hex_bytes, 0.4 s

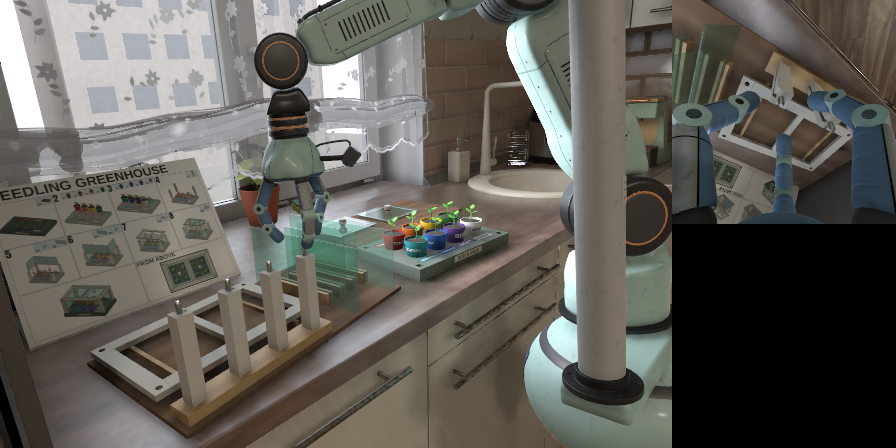R -71 210 672, 1 100 0, -63 1 -78, 53, tips 0 -35 146, 30 17 146, -29 17 146. Base. Camera 397, -2 28 96, 100 7 0

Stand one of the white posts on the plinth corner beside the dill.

8028607FE8038007F99EE800800800800800800800800800800800800
